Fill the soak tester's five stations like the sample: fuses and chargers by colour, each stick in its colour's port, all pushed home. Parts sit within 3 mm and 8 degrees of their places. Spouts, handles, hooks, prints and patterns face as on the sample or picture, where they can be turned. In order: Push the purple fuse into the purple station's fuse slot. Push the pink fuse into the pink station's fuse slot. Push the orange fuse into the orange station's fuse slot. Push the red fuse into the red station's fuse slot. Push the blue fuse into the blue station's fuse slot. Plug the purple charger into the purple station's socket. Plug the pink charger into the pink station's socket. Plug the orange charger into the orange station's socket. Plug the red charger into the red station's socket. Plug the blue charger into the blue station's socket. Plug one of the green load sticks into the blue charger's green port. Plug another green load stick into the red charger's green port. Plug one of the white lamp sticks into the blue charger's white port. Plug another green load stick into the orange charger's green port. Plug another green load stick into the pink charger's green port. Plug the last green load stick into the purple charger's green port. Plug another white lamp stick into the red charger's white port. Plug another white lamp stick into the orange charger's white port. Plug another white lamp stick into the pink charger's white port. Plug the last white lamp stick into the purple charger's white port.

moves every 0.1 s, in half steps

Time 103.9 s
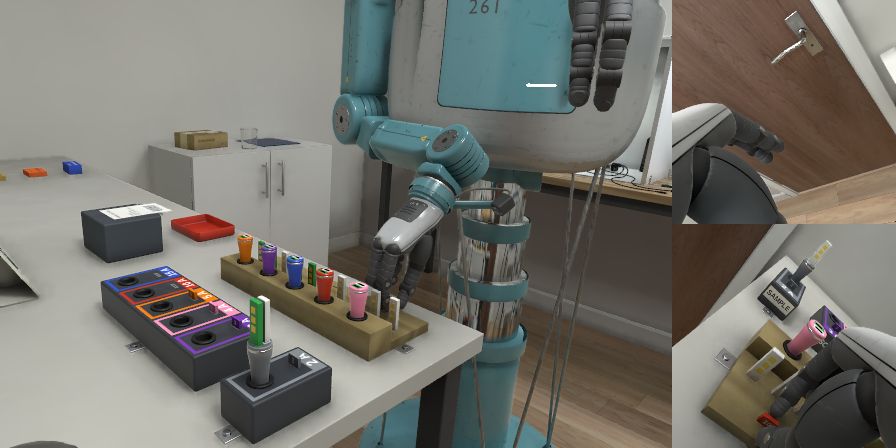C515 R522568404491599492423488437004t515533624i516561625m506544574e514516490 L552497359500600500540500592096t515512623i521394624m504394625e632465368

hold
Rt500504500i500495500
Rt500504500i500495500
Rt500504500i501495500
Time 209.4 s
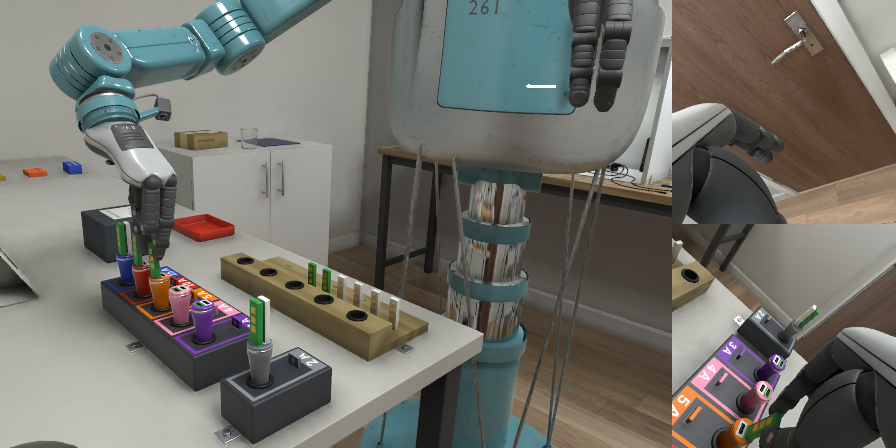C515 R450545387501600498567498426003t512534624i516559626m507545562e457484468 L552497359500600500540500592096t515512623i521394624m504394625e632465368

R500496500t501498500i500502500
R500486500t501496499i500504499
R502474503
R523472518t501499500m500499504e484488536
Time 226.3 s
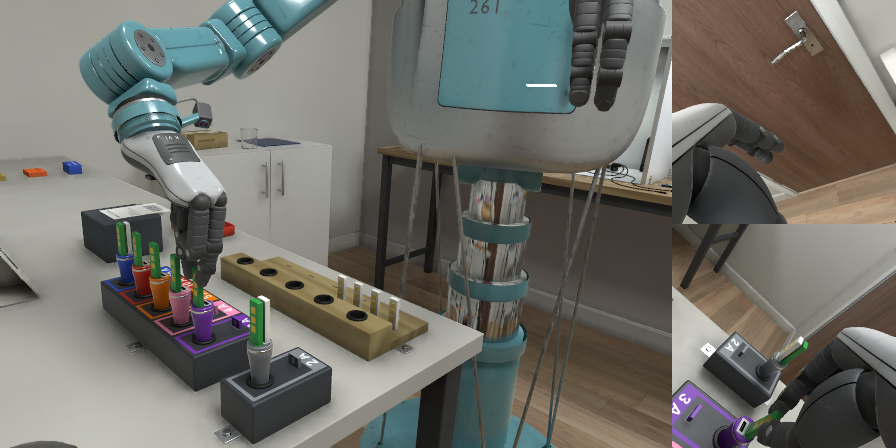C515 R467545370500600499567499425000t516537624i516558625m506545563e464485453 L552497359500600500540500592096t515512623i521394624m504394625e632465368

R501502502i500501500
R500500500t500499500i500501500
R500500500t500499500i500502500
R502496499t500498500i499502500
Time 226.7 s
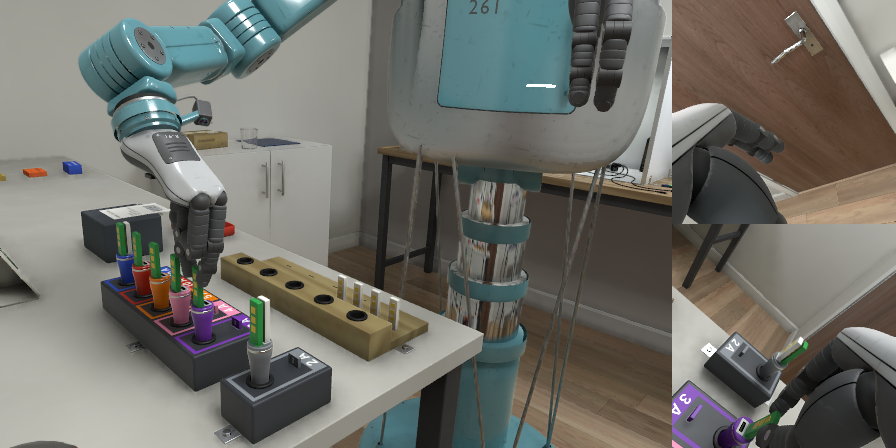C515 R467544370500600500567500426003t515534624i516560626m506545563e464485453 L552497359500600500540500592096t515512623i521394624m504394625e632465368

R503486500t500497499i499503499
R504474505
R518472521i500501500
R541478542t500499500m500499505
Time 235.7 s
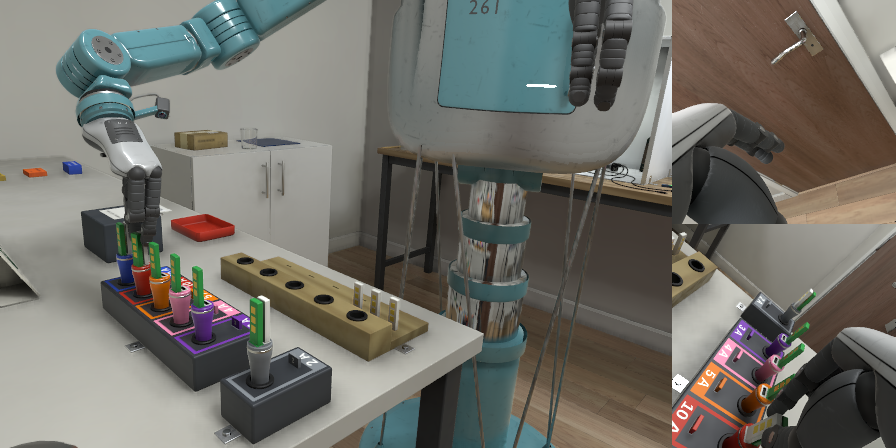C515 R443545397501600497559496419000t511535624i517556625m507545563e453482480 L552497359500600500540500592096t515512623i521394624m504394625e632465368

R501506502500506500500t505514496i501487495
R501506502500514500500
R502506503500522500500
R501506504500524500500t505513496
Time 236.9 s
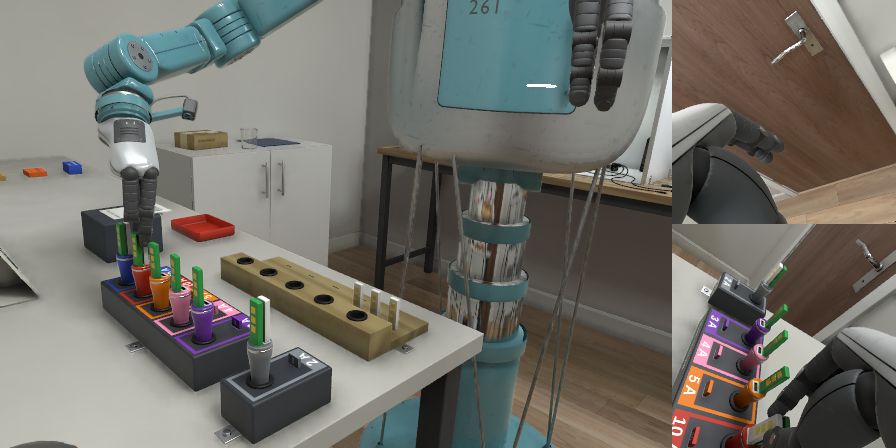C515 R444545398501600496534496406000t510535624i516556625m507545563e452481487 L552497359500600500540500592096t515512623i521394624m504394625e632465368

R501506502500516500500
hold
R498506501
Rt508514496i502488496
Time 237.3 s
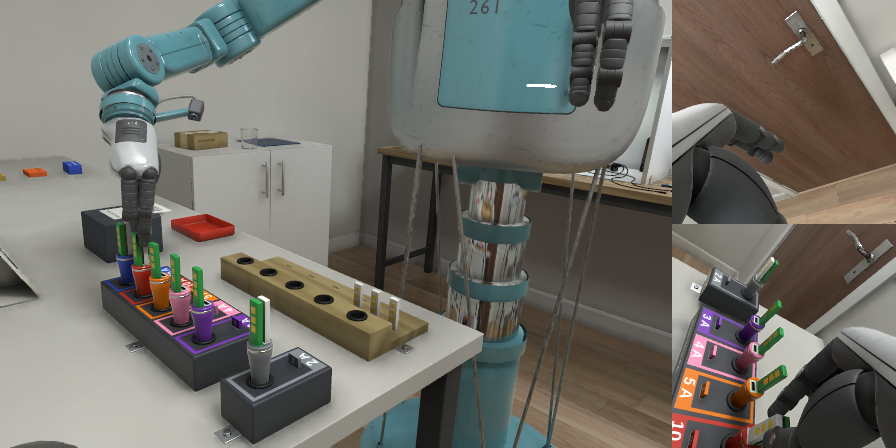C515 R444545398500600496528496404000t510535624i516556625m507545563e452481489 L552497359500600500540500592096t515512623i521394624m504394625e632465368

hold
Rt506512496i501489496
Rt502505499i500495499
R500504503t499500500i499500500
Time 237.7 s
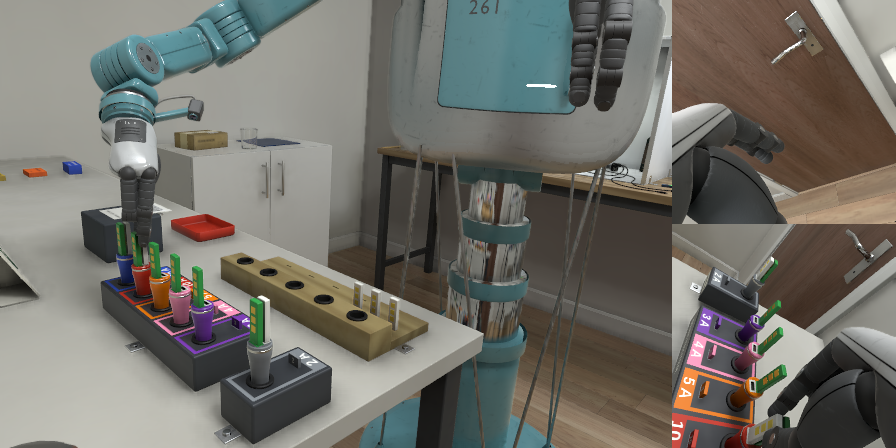C515 R444545398500600496528496404001t510535624i516557626m507545563e452481489 L552497359500600500540500592096t515512623i521394624m504394625e632465368

Rt500499500i500501500
R498502501t501498500i500502499
Rt501498500
R500498500t501497500i500503500
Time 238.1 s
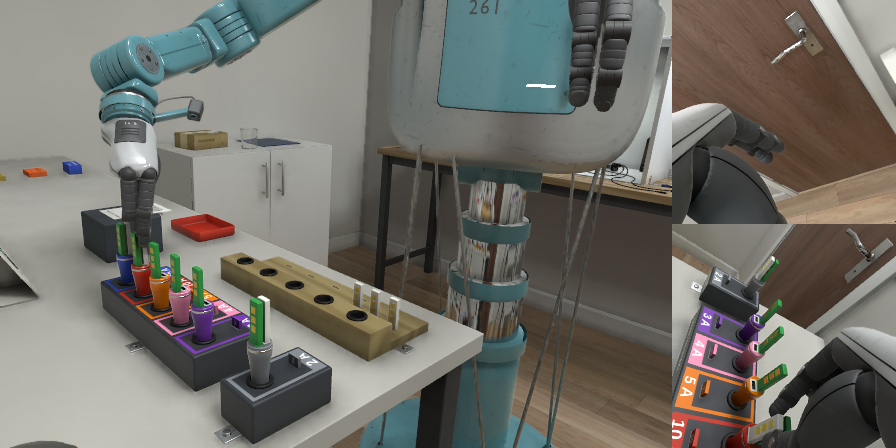C515 R444545398500600496528496404004t510532624i516559625m507545563e452481489 L552497359500600500540500592096t515512623i521394624m504394625e632465368

R500488500i500503500
R501476502t501499500i500503500m500500501
R521472502500498500500t503500500m500499505
R550476504500494500500t504500500i499501500m500499504
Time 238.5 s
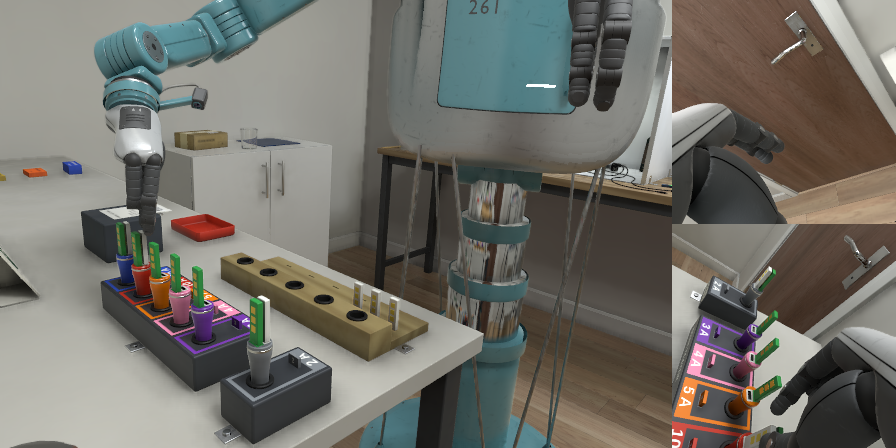C515 R446540398500600496529497404007t512531624i516562625m507544566e451479490 L551497359500600500540500592096t515512623i521394624m504394625e632465368

R579484507502488499500i499501500m499499507e495488514
R599492507503484500500m499500504
R607498508501482502500t502500500m500501504
R613502509500480500500m500500502
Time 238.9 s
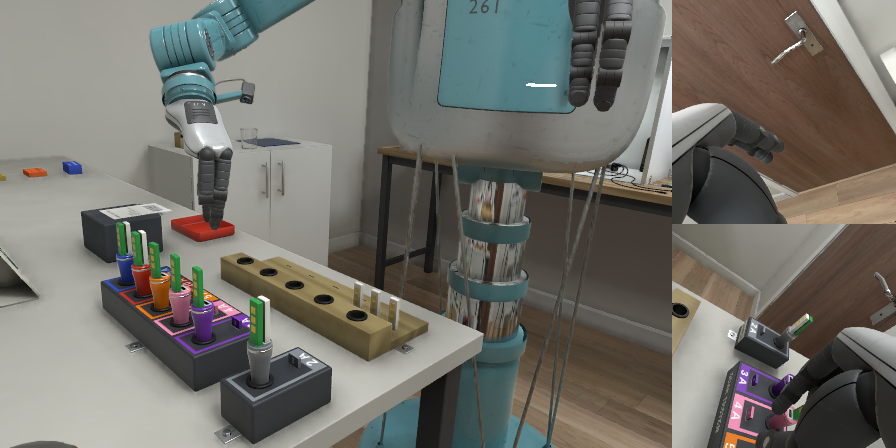C515 R467539400500600497539498408007t515531624i515563625m506544571e451478493 L552497359500600500540500592096t515512623i521394624m504394625e632465368

R611506510502480499500m500500502
R610510509502482499500m500500502
R610516509502482499500m500500502
R609522507502482499500m500500502
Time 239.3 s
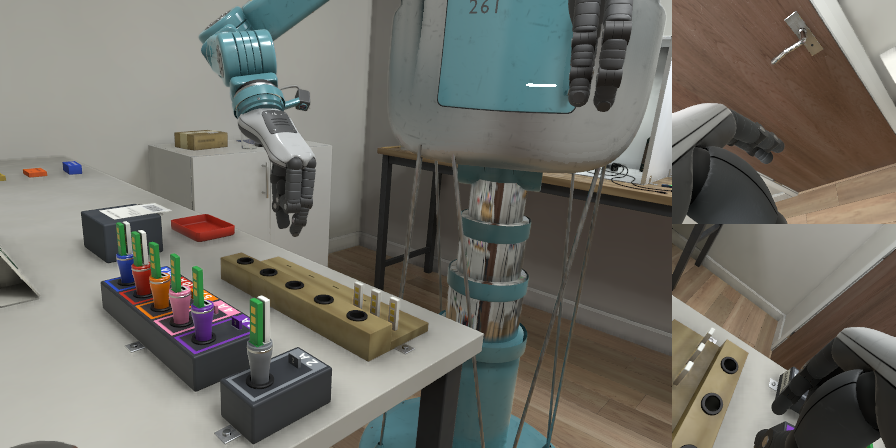C515 R490541402500600498551499414007t515531624i515563625m506543573e454484491 L552497359500600500540500592096t515512623i521394624m504394625e632465368

R600532509503480500500
R590542509501480502500
R569548507500482500500
R548552505502482499500
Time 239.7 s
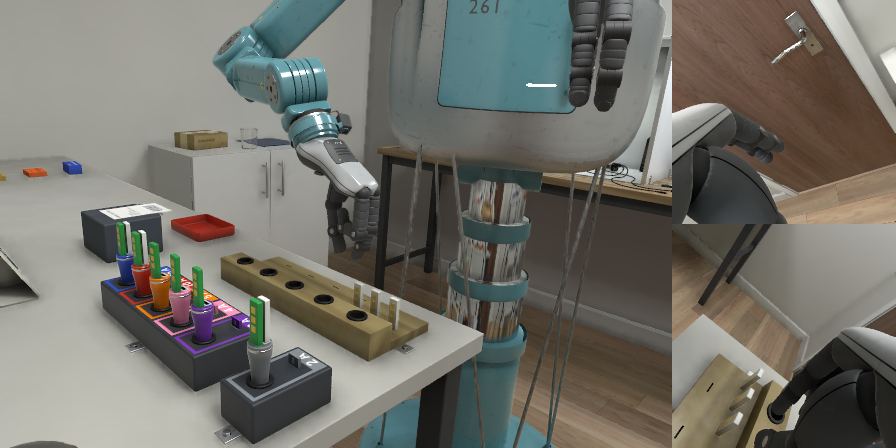C515 R507550404500600499563500422007t515531624i515563625m506543574e461492487 L552497359500600500540500592096t515512623i521394624m504394625e632465368

R527552503503484500500
R514548499500488500500
R504540499500492500500
R500530500
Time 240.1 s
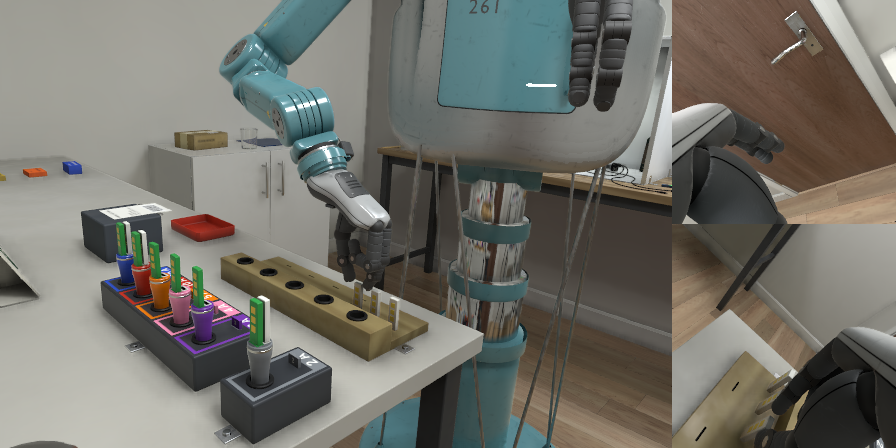C515 R510560404500600500569500427007t515531624i515563625m506543574e465496484 L552497359500600500540500592096t515512623i521394624m504394625e632465368

R498516501
R500506500
hold
hold
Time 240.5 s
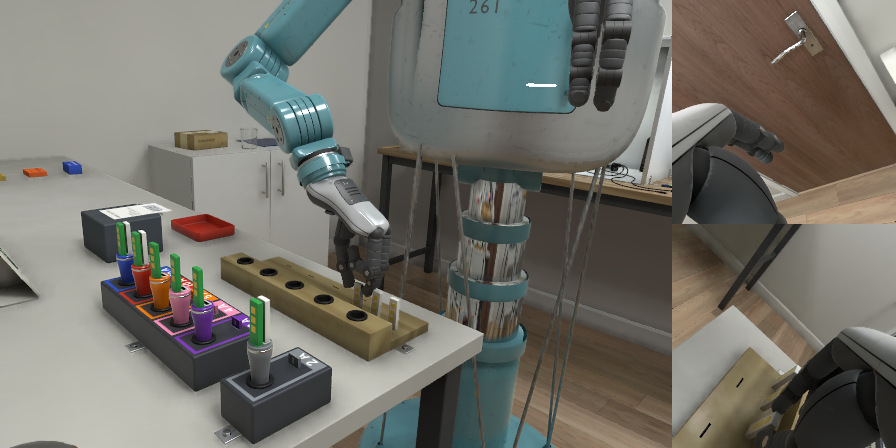C515 R510561404500600500569500427007t515531624i515563625m506543574e465496484 L552497359500600500540500592096t515512623i521394624m504394625e632465368

hold
Rt500503500i500496500
hold
Ri501496500
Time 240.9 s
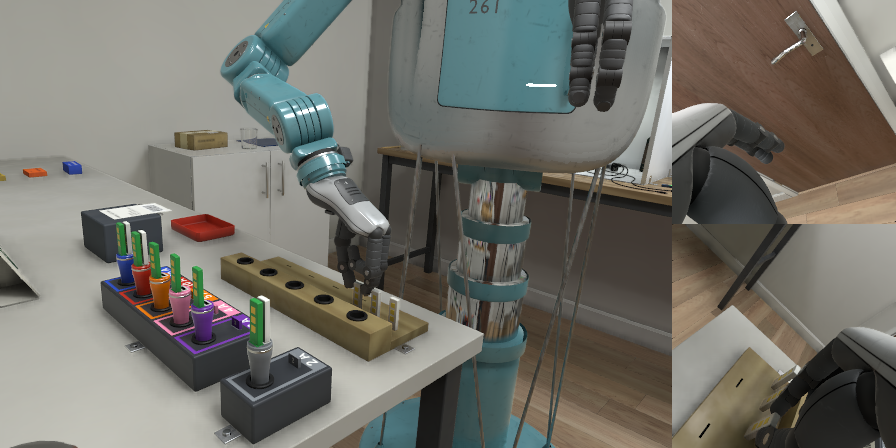C515 R510561404500600500569500427003t515533624i516560625m506543574e465496484 L552497359500600500540500592096t515512623i521394624m504394625e632465368

Rt500503500i501496500
Ri501496500
Rt500501500i500498499
Rt500505499i500494498m500500498
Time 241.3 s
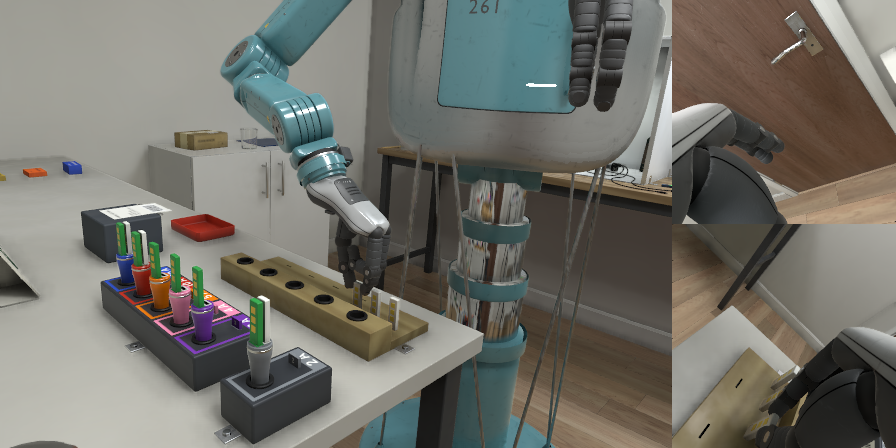C515 R510561404500600500569500427002t515533624i516558625m506544574e465496484 L552497359500600500540500592096t515512623i521394624m504394625e632465368

Rt501510497i501491496m500500497
R500492500i502490496m500500497
R500478500t501512496i502490496m500500497
R500478500i502490497m500500497
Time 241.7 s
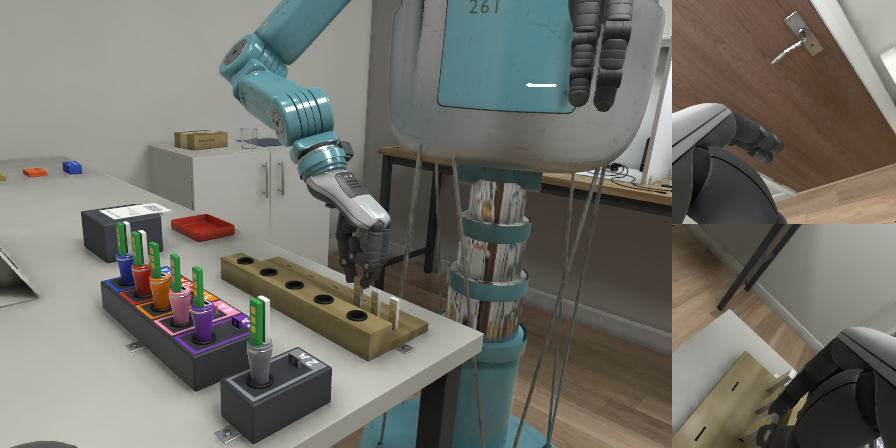C515 R510558404500600500569500427001t515535624i516557625m506544570e465496484 L552497359500600500540500592096t515512623i521394624m504394625e632465368

R498490501t501511497m500500497
Rm500500497
R500500500
Ri501489496m500500497
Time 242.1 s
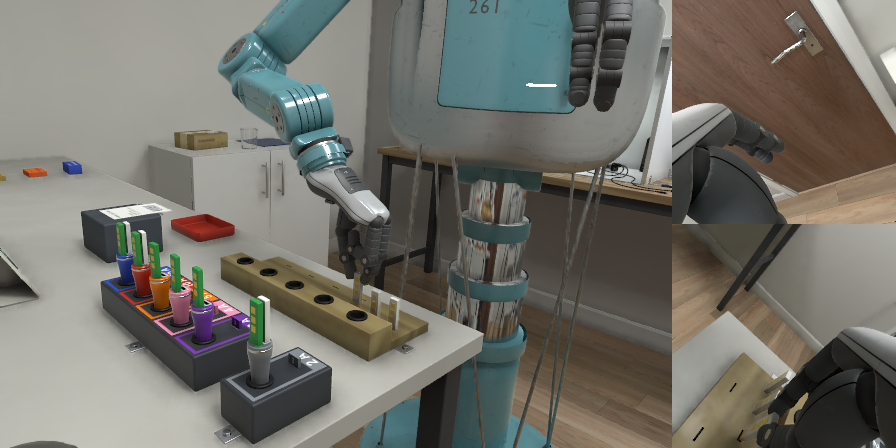C515 R510558404500600500569500427001t515535624i517558625m507544567e464495484 L552497359500600500540500592096t515512623i521394624m504394625e632465368

R500492500
R494466499m500500497
R481440494
R457426489
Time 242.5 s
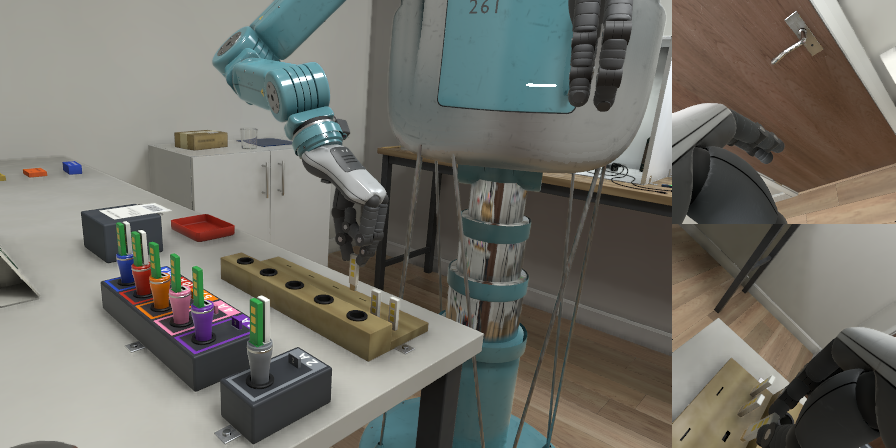C515 R507549403500600500569500427001t515535624i516558625m507544564e462493484 L552497359500600500540500592096t515512623i521394624m504394625e632465368

R431426483500498500500m500501498
R412440477
R400456474499496498500
R394472473499496498500
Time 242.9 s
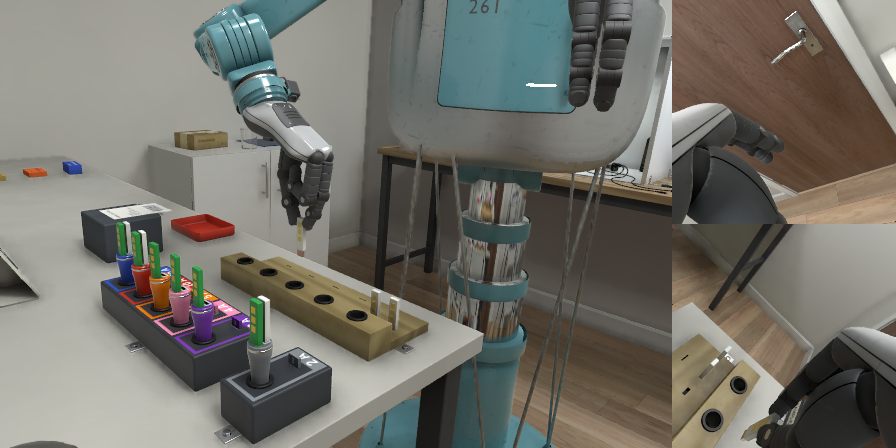C515 R489537398500600499570499429001t515535624i516558625m507545562e454484483 L552497359500600500540500592096t515512623i521394624m504394625e632465368

R391482473500496500500
R391490473500496500500
R394496473
R404502476500496500500
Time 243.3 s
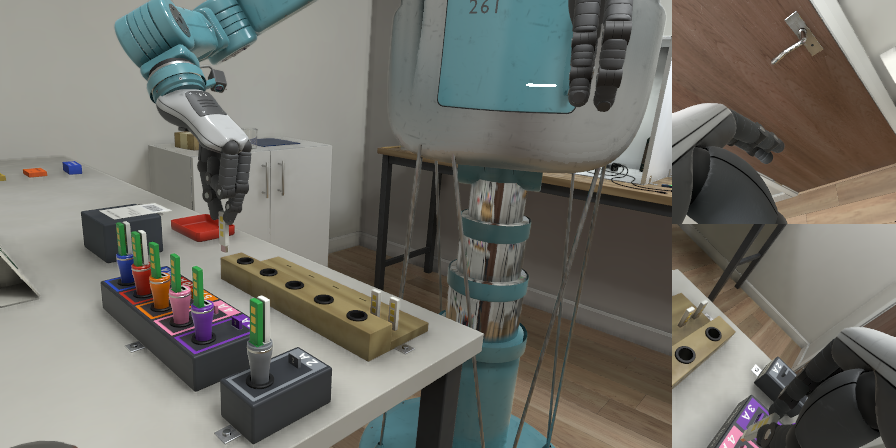C515 R466536393501600499572499431001t515535624i516558625m507545562e452480479 L552497359500600500540500592096t515512623i521394624m504394625e632465368

R416504480
R433508482498498501500
R449510488498498501500
R468512494
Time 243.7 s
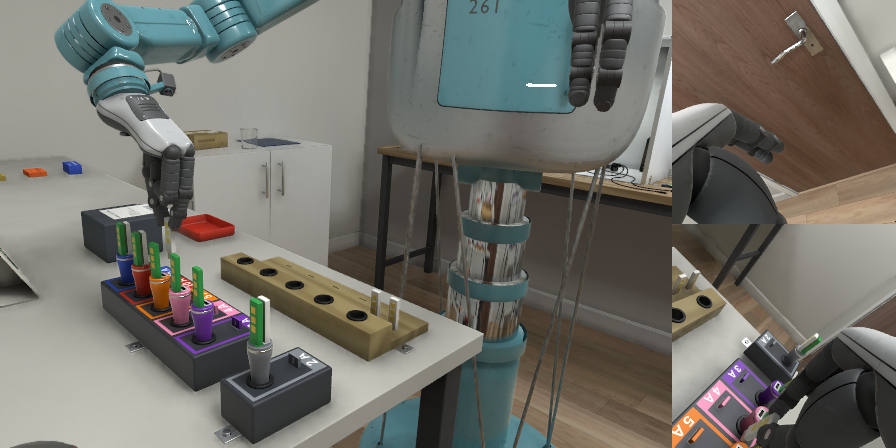C515 R453537389501600499574498432001t515535624i516558625m507545562e453479471 L552497359500600500540500592096t515512623i521394624m504394625e632465368

R482514496
R493520497
R497520500
hold
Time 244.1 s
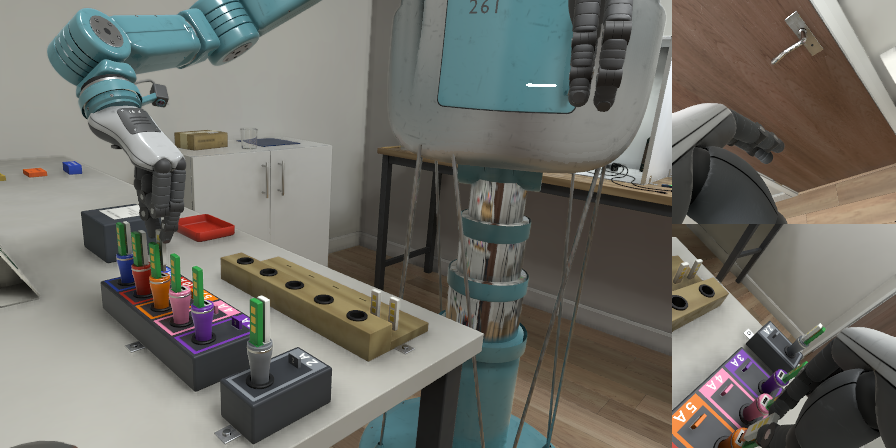C515 R452541389501600499574498432001t515535624i516558625m507545562e454480469 L552497359500600500540500592096t515512623i521394624m504394625e632465368

R500504500
hold
hold
R500504500
R500506500
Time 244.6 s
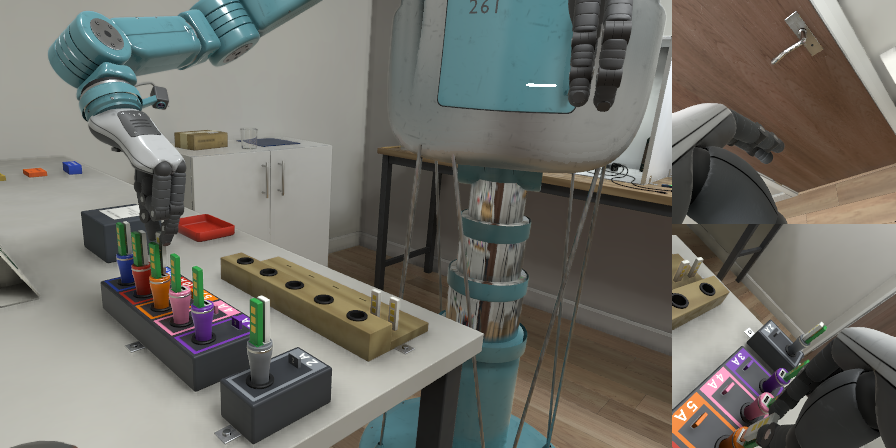C515 R452542389501600499573498432001t515535624i516558625m507545562e454480469 L552497359500600500540500592096t515512623i521394624m504394625e632465368

R500506500
R500504500
R500506500
R501508502
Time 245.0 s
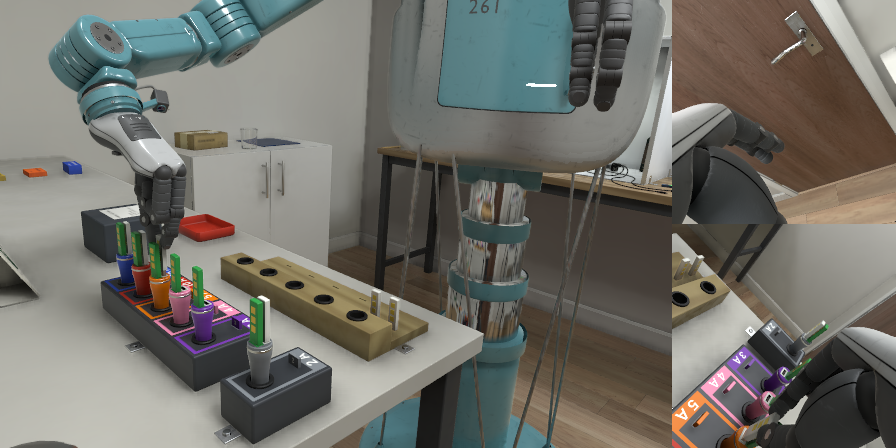C515 R452542389501600498573498432001t515535624i516557625m507545562e455481468 L552497359500600500540500592096t515512623i521394624m504394625e632465368

hold
hold
hold
R497508500503500500500t502517494i503484494m500500501
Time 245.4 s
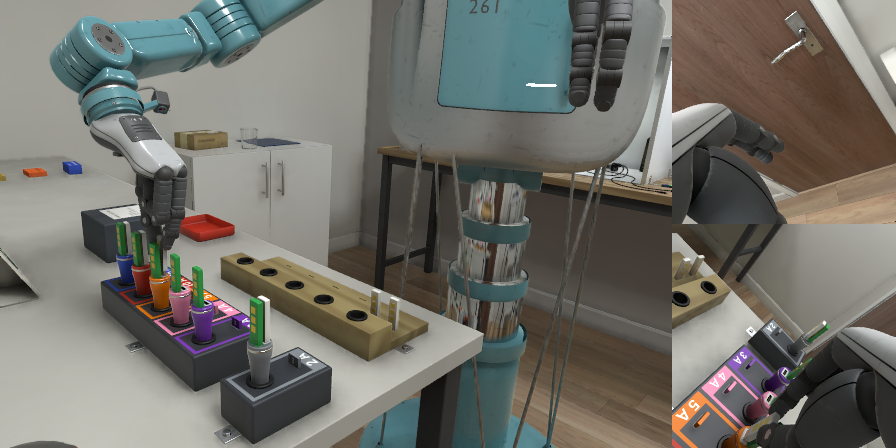C515 R452543389501600499573498432001t515535624i516557625m507545562e455481469 L552497359500600500540500592096t515512623i521394624m504394625e632465368

R497514500t503521491i504479491
R498518501503498500500t503522491
R500524503i504478491
R500526503
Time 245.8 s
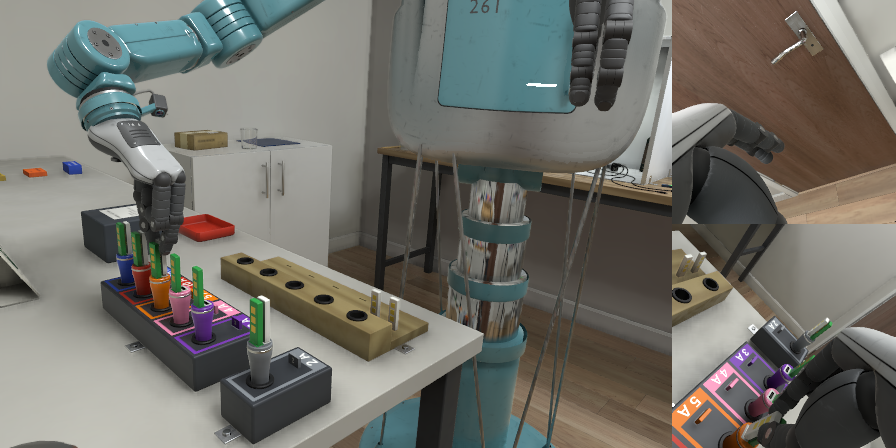C515 R451544389501600499574499433000t516536623i516558625m507545563e456481467 L552497359500600500540500592096t515512623i521394624m504394625e632465368

R500528503
hold
R499522506
R499522506
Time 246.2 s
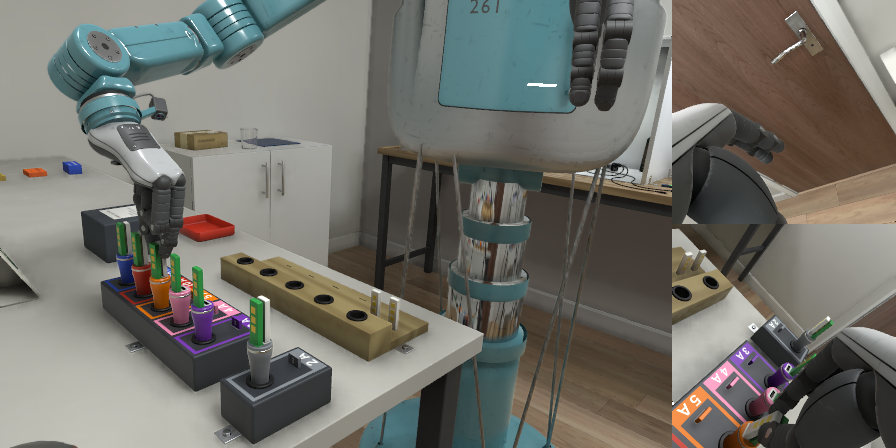C515 R451545388501600499574499433000t516537623i516558625m507545563e456481466 L552497359500600500540500592096t515512623i521394624m504394625e632465368

hold
hold
R501524504
R502524506
hold
R500524507
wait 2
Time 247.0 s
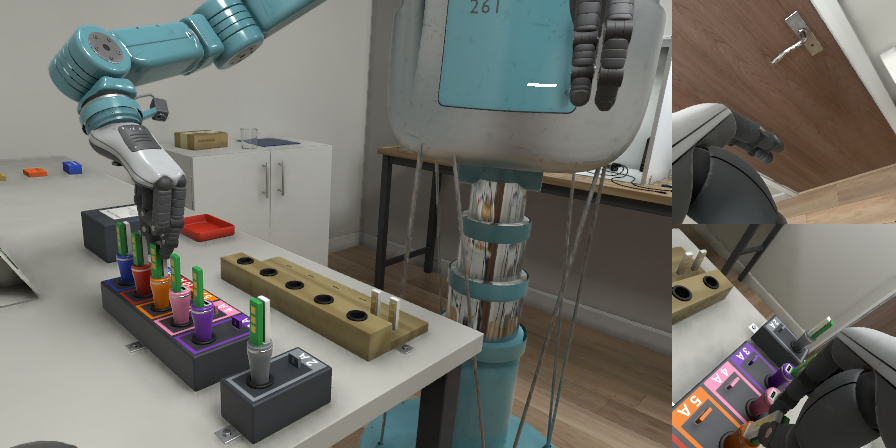C515 R452545388501600499574499433000t516537623i516558625m507545563e456482466 L552497359500600500540500592096t515512623i521394624m504394625e632465368

R501516504504502499500t502518494i504480492
R501510504503506500500t501516495i503482493
R501508504503512500500t501514495i501483493m500500499
R501506504502518499500t500511496i498487495
